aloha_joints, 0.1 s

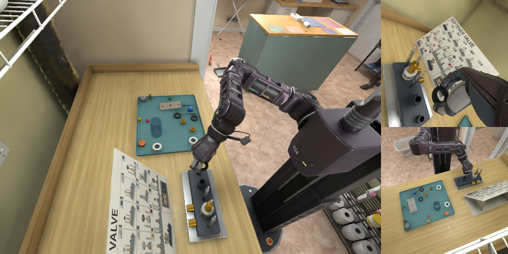R joints 108 31 -93 103 81 -65 44, 519 4 184, 0 -1 -100, 84 54 -1, 36, tips 12 14 104, 21 62 106, 5 63 105, -9 36 47, -18 35 43. Torso joints 751. Base. Camera 656 282 723, -17 -63 -76, -98 16 9
[1.881, 0.535, -1.618, 1.792, 1.420, -1.140, 0.766, 0.44, 0.012, 0.014, 0.104, 0.021, 0.062, 0.106, 0.005, 0.063, 0.105, -0.009, 0.036, 0.047, -0.018, 0.035, 0.043, 0.751, 0.000, 0.000, 0.000]

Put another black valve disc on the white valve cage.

[1.884, 0.380, -1.607, 1.704, 1.427, -1.131, 0.786, 0.25, 0.013, 0.022, 0.103, 0.020, 0.057, 0.105, 0.005, 0.059, 0.104, -0.009, 0.036, 0.046, -0.018, 0.035, 0.043, 0.751, 0.000, 0.000, 0.000]
